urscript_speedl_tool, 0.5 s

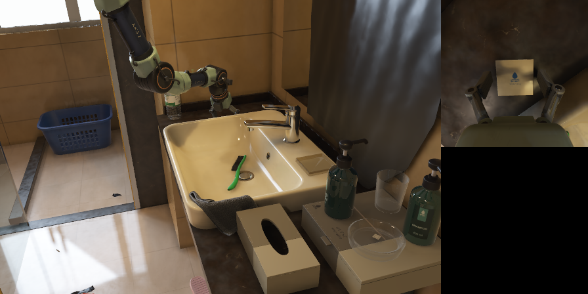R -6 654 1485, 15 91 38, 92 0 -38, 85. Base. Camera 677, -2 47 88, 100 5 0

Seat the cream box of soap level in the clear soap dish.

speedl(in_tool([-0.002, 0.001, 0.005, 0.00, 0.00, 0.00]), a=5)
rq_move(66)
set_base([0.000, 0.000, 0.000])
